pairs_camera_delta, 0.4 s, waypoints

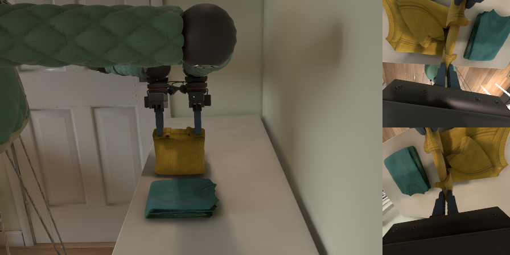R 22 9 1189, 4 100 6, 6 -6 100, 7. L -102 11 1197, 4 100 6, -6 6 -100, 6. Base. Camera 1314, -5 -94 -34

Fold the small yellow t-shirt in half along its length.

R: position x=+1 y=+9 z=+28 rotation rx=-6.3 ry=+0.2 rz=+0.4 grip=-3 | L: position x=+1 y=+9 z=+28 rotation rx=-6.3 ry=+0.2 rz=+0.3 grip=-6 | base forward=+0 left=+0 turn_left=+0.0
